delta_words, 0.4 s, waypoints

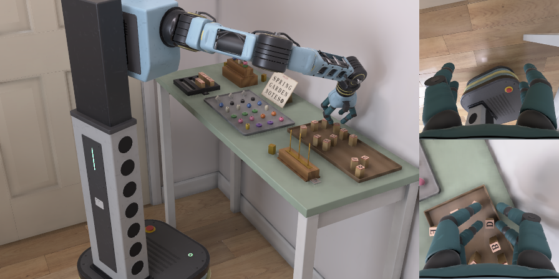R 405 749 1559, -2 88 47, 100 0 5, 24, tips 19 -21 131, 19 20 131, -19 20 131, -19 -19 131. L -451 1162 1969, 0 100 0, 96 0 30, 112, tips 19 66 131, 19 -66 131, -19 -66 131, -19 66 131. Base. Camera 1626, -1 47 88, 100 1 0

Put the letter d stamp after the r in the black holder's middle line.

R down 10 tipaway 0 open 1i500500500m500500499r500500500 L right 0 tipaway 0 B500500500
